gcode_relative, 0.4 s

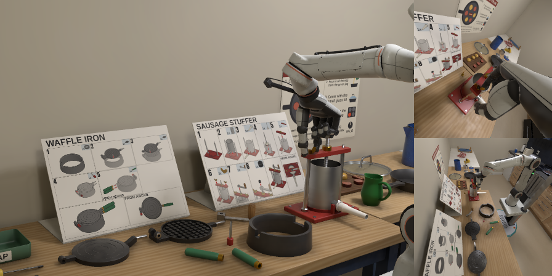R 549 -89 234, 1 -1 -100, 25 -97 1, 29, tips 21 34 176, 21 106 179, 9 62 105, -14 57 94, -31 56 84. Base. Camera -681 1251 691, 77 -59 -24, -60 -80 4

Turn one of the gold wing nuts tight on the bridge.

G91 G1 X-0.7 Y7.4 Z-0.2 A0.2 B-0.1 C-0.4 S15.5
M100 (index) -0.4 -6.2 -1.1
